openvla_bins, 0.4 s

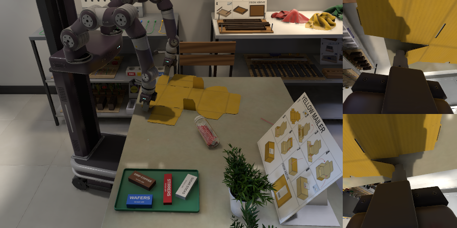R -132 -29 1551, -14 71 69, -26 65 -71, 0. L -33 -237 1853, -21 84 50, -26 44 -86, 0. Base. Camera 1628, -3 -82 -57

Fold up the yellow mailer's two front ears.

132 99 130 136 129 126 0 121 119 100 121 128 130 0 128 128 128
